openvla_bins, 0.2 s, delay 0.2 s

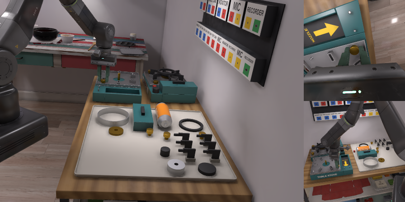R -231 -105 1360, -9 92 39, -99 -13 7, 25. Base. Camera 532, 10 -92 -39

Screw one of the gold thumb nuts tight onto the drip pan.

128 128 128 127 129 129 90 128 128 128
